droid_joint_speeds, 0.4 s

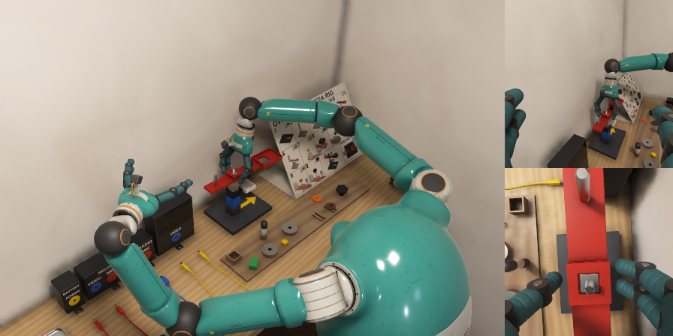R joints 109 35 -87 53 -61 78 -141, 602 -36 186, 2 28 -96, 100 -1 1, 53, tips 0 -36 145, 12 35 146, -12 35 147. L joints 57 50 39 93 103 -97 62, 465 343 472, 50 -87 -7, -87 -49 -12, 126, tips 0 75 145, 12 -74 147, -12 -74 147. Torso joints 474. Base. Camera -394 899 1297, 55 -56 -62, -70 -71 2

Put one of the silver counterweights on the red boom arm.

[0.07, 0.25, 0.03, 0.28, 0.01, -0.02, 0.22, 0.48, 0.000, -0.021, 0.001, 0.000, 0.022, 0.000, 0.000, 0.021, 0.000, 0.00, 0.00, 0.00, 0.01, 0.00, 0.00, 0.00, 0.00, 0.000, 0.000, 0.000, 0.000, 0.000, 0.000, 0.000, 0.000, 0.000, 0.000, 0.000, 0.000, 0.000]
